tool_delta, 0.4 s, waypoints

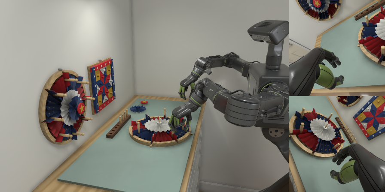R 246 505 1451, -1 100 1, -96 -1 -29, 22, tips 15 28 124, 24 66 126, 6 65 125, -10 40 66, -21 39 60. L 146 504 1019, -1 100 0, 100 1 3, 30, tips 15 -24 124, 24 -69 126, 6 -69 125, -10 -40 66, -22 -39 59. Base. Camera 1511, -1 32 95, 100 3 0

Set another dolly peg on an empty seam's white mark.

R500499500500499501499t500499500i500500500m500500500r500500500l500500500 L500501500500500500501t500500500i500501500m500500500r500500499l501500500 B501499638
